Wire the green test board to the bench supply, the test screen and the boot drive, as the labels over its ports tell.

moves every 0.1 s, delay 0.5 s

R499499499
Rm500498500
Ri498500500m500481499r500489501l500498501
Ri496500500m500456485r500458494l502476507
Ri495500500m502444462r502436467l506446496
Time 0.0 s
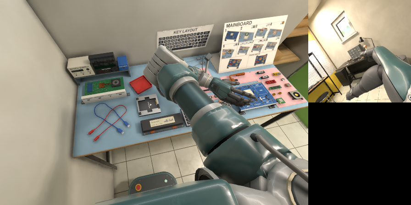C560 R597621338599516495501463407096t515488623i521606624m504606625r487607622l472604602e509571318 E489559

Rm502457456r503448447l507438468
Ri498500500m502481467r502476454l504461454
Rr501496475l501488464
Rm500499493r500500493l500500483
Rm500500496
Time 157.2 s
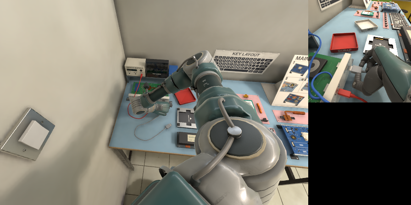C556 R515675365512583555599496484007t518530607i518561608m507544566r490541559l479541554e541582340 E458555

Ri501493497m500501498r499501499l500501499
Rt501504498r500501498l500501498
Rt501507497i501490495
R500500500501500500500t502516492i503483490r500501500l501500500
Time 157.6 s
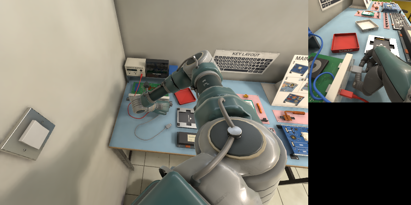C556 R515675366512583555599496484007t518531606i518562608m507544566r490541559l479541554e541582340 E458555

Rt504524486i506476483
R500500500501500500500t504526484i506475481m500500499r499500500l501500500
R500500501502500500500t503527483i504474481r500500499l500500499
hold
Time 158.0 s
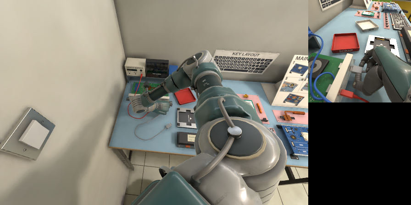C556 R515675366512583555599496484008t518531607i518561608m507545565r490542557l478542552e542582340 E458555

R502500500502500500500m500500499r500501499
Rr500501499
R501500501502501500500
R501499502
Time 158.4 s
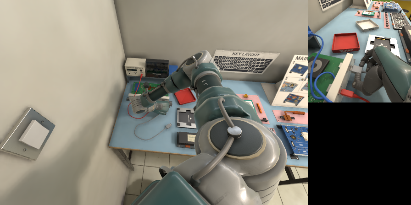C556 R515675366512582556599496485008t519531607i518561608m507545564r490542557l479542552e541582340 E458555

R501499504501502500500
R501499505500503500500
R501499506500503500500
R502499506
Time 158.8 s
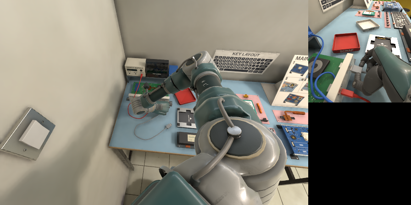C556 R515675366512581557599497485007t519531607i518561608m507545563r490543556l478541551e541582340 E458555

R502499506501502500500
R501499505
hold
hold
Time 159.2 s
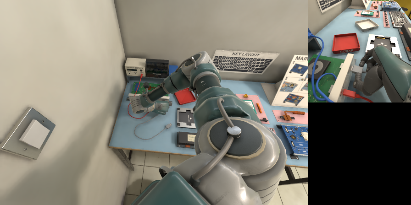C556 R515675367513581558598497482007t517531607i518561608m507545563r490543556l478541551e540583340 E458555

R501499503500499500500
R501499503499498500500e500495502
R502499504498498500500
R502498504498498500500
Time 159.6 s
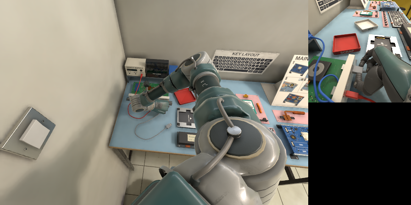C555 R515675369515580558598497480007t516532607i518562609m507545563r490543556l478541551e540583340 E458555

R501498505
R501499505499500500500
Rt507526483i506473480
hold
R501499505
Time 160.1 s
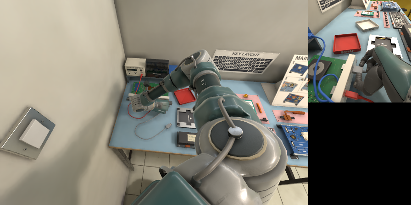C555 R516675369513582556598496482007t516532607i518562609m507545563r490543556l478541551e540581341 E458555

hold
hold
R501499504
R501499503
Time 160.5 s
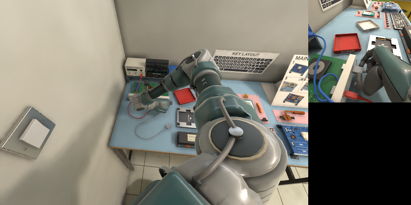C555 R516674369513583555599496483007t516532607i518562609m507545563r490543556l478541551e541581341 E458555

R501499501
R501499499
R501499498
R500499497
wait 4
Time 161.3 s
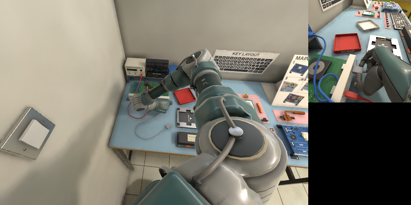C556 R516674368513583555599496483007t516531607i518562609m507545563r490543556l478541551e541581340 E458555

R502499499501500500500
hold
R503500499501499500500
R503500499501498500500
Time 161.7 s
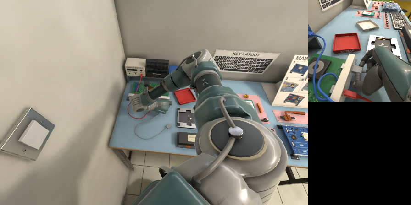C556 R515674367513583555599496483007t519531607i518561609m507545563r490543556l478541551e541581340 E458555

R503500499502497500500
R503500499502498499500
R503500500502498499500
hold
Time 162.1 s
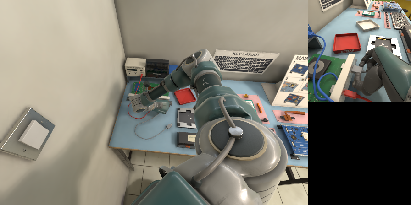C556 R515674367512582556599496484007t519531607i518561609m507545563r490543556l478541551e541581340 E458555

R504499502
R504499503501501500500
R503499504501502500500
R503499505
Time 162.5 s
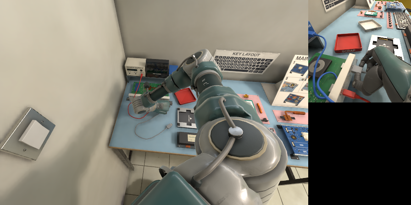C556 R516674367510581558599496488007t520531607i518561609m507545563r490543556l478541551e541581340 E458555

hold
hold
hold
hold
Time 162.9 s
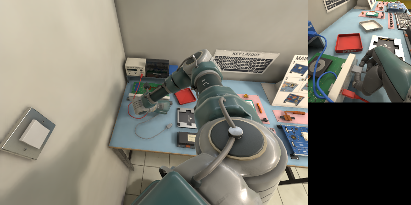C556 R516675368509580559599496489007t519531607i518561609m507545563r490543556l478541551e542581340 E458555

R503499504501500499500
hold
R503499505500499499500
hold
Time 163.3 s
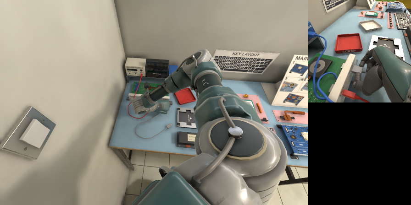C555 R516675368510580559599496488007t519531607i518561609m507545563r490543556l478541551e541581341 E458555

hold
R503499506
hold
R503499506501501500500
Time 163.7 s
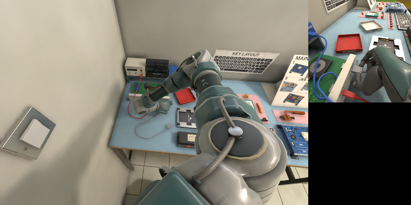C555 R516675368510580559599496489007t518531607i518561609m507545563r490543556l478541551e541581341 E458555

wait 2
R503499505
R503499503
R503499501
R503499499
R503499498
R503499497
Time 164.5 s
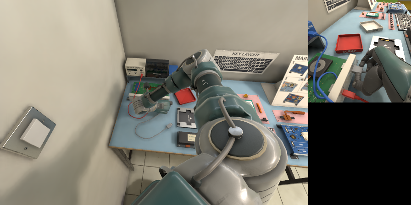C555 R516675369510581558599495490007t519531607i518561609m507545563r490543556l478541551e541581341 E458555

hold
hold
R501499498t502515493i503485492
R499499499t499500500i500499500
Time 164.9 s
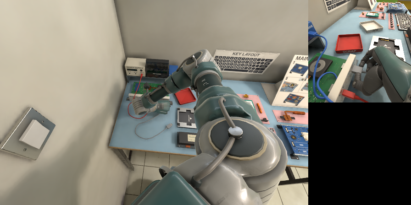C556 R516674368510580559599496490007t519531607i518561609m507545563r490543556l478541551e542581340 E458555

Rt499499500i499501500
Rt499498500i497502500
Rt500497500i499503500
Rt500497499i499503499
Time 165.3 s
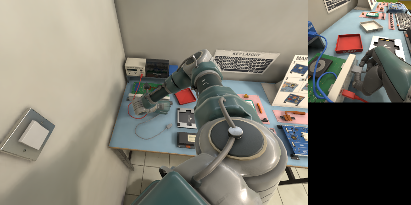C556 R516674367510580559599496490007t519531607i518561609m507545563r490543556l478541551e542581340 E458555

Rt499493500i498508499m500499504r500498503l500499502
R500498498t499499499i499503499m500498507r500499503l500498505
R500492496t499497499i499504499m500498508r500498507
R501485493t499500499m500500506
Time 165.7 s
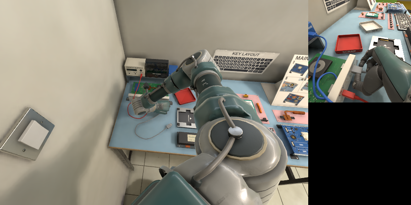C556 R515674368510580559599495489010t518529608i519563609m507545563r490543556l478541551e541581340 E458555

R501479489500503500500m500501504r500500504l501500502
R500478485500506500500m499501503r500500502
R499484483499510500500r500500502l500500502
R498493482499514500500m500500501l500500502
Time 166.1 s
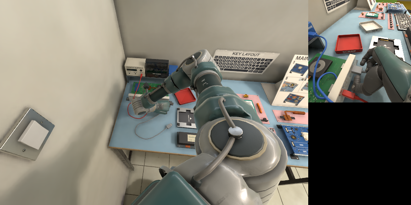C556 R516674367510580559599495489016t518525607i517568608m507543568r490542559l478540554e541581340 E458555

R498499481499516499500
R497500480499517500500r500499501
R498500480500517500500
R499500480500517500500
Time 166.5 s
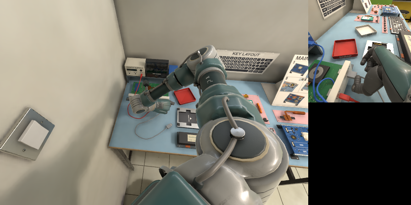C556 R516666363513580558599496483018t517524606i517570608m506544573r490541564l479539557e544578341 E458555

R499501480499517500500
R498501481499517501500e493499501
R499501481499517501500e493496502
R498500481499517501500e496498501
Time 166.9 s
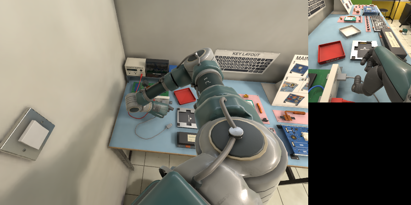C556 R515665355526581552592495461018t517524606i517570608m506544574r490540566l478539559e542580340 E458555

R499500481499516500500e501503499
R499500483500515500500
R500500487500511501500
R499500492500507501500
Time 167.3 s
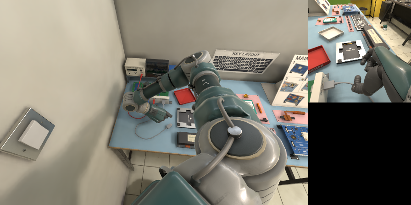C556 R516666346539582542577495437018t517524606i517570608m506544574r490540566l478539559e539581340 E458555

R500500495
hold
R500499499
hold
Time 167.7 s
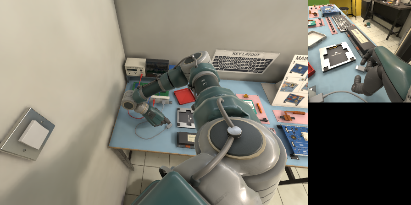C556 R515666339547582533563495423018t517524606i517570608m506544574r490540566l478539559e539582340 E458555

hold
R500501498
R504506494
R508514490
R513522486499500500500
R514527484
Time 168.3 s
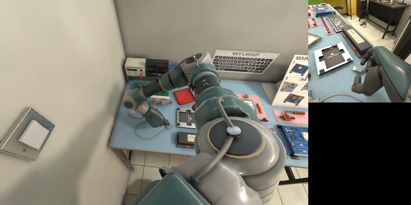C556 R515666338547582531560495420018t517524606i517570608m506544574r490540566l478539559e540582340 E458555

R510525488
R505520494
R501515498
R500510499
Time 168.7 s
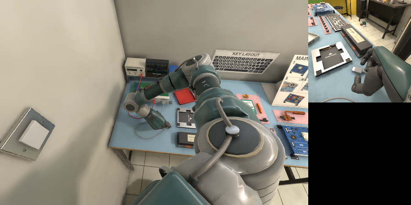C556 R519672334547583531560495420018t517524606i517570608m506544574r490540566l478539559e541585338 E458555

hold
R500502499
hold
Rt498498501
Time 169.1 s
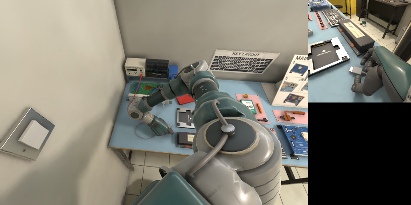C556 R522681332547583530560495420018t517524606i517570608m506544574r490540566l478539559e540590336 E458555

Rt498498502
hold
R501502499t498501502i500497500
Rt499504501i501495500
hold
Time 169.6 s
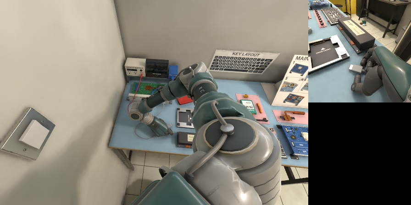C556 R521682332547583531560495420017t518525606i517570608m506544574r490540566l478539559e539591337 E458555

Ri501495500
Ri500495500
Rt499503500i500495500
Rt498503500i500495500
Rt499504501i501495500
Rt498501500i500499499
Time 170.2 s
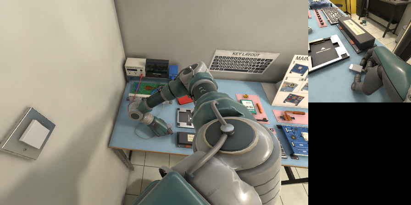C556 R521682332547583531560495420013t519527606i518565608m506544574r490540566l478539559e540590337 E458555

Rt499504499i501496498m500500499r500500499
Rt499507498i501493497m500500497r500500497l501500497
Ri501492497
Rm500500497r500500497
R502498498m500500497r500500497l500500498
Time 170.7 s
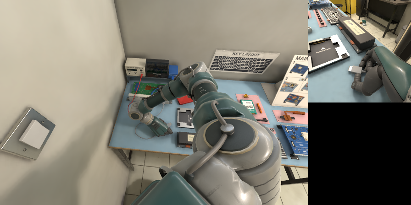C556 R521682332547583531560495420009t519529606i518560608m507544574r490540566l478539559e540590336 E458555

R502493498m500500497r500500497l500500498
R501486498
R499481498t499504498i501494497m500500497r500500497l500501498
R499483499t499502498i501495497m500500497r500501498l500501498
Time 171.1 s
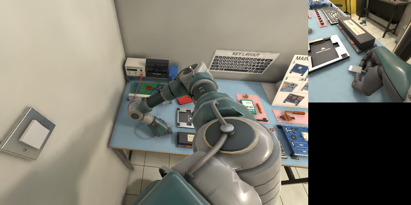C556 R521682332547583531560495420008t519530606i518561608m507544572r490540564l479540557e540590336 E458555

R500488499
R500493499r499502500
Ri501495498m500500501l500500501
hold
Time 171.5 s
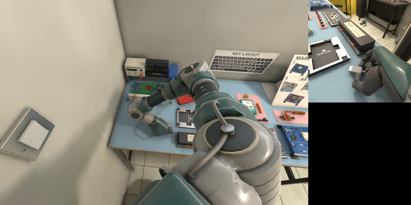C556 R522679331547583530560495421007t519530607i518561609m507544568r490540560l479540555e541589337 E458555

hold
hold
R498496503500498500500
R494493509500494500500e494494503
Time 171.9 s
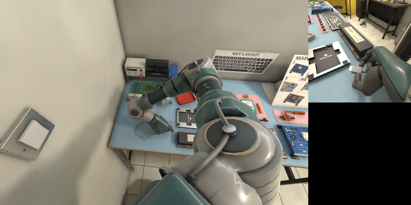C556 R521674332547583530560495420007t518530607i518561609m507544565r490541559l479541553e543586338 E458555

R489488516501489500500e491491505
R486483522501485500500e491490505
R484481527501482500500e490489505
R484482528501481500500e490488505
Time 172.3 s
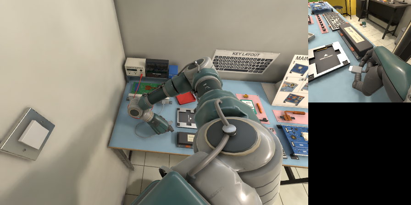C556 R521674332547583530560495420007t518530607i518561609m507544567r490542559l478541554e543586338 E458555

R483484529501481500500e490488505
R483485529501481500500
R483485530502481500500
R483486529502481500500
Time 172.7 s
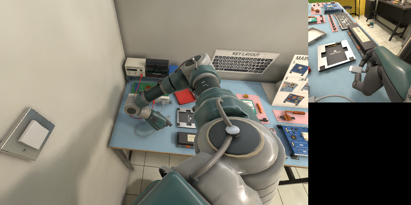C556 R517669339542583537571495430007t518530607i518561609m507544567r490542559l478541554e540583339 E458555

R484487528501482501500
R485489526501483501500
R490491519501487500500
R493494512501491500500
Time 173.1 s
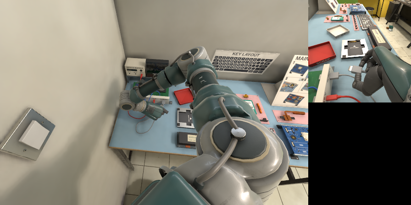C556 R509662354528582549589496455007t518530607i518561609m507544567r490542559l478541554e535577342 E458555

R496496505
hold
hold
hold
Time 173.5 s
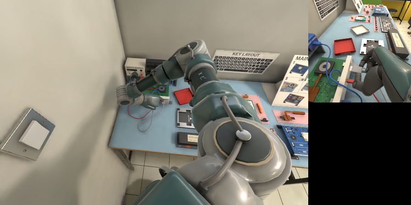C556 R502657365515582555597497477007t518530607i518561609m507544567r490542559l478541554e534574343 E458555

hold
R501500498
Rt501502499
hold
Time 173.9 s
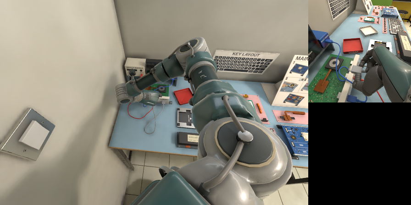C556 R500656368511582557599497485007t518530607i518561609m507544567r490542559l478541554e534572343 E458555

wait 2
B502497500
B509488500
B517476500
B524467499
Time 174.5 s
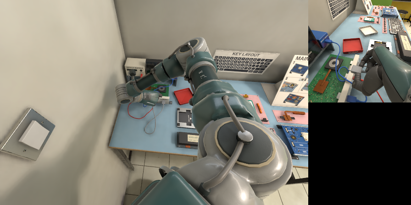C556 R500656368511582557599497485007t519530607i518561609m507544567r490542559l478541554e534572343 E458555

B526464499
B524467500
B517477500
B507490500
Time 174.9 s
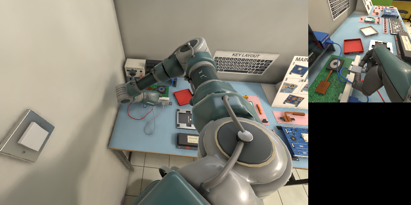C555 R500656370511581557599497485007t519530607i518561609m507544567r490542559l478541554e535573345 E458555

hold
hold
hold
hold
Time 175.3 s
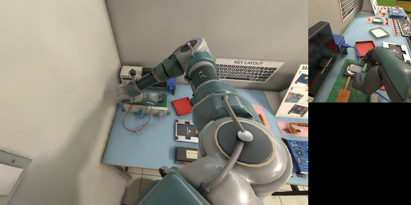C556 R500657368511582556599497485007t519530607i518561609m507544567r490542559l478541554e534572340 E458555

hold
hold
hold
hold
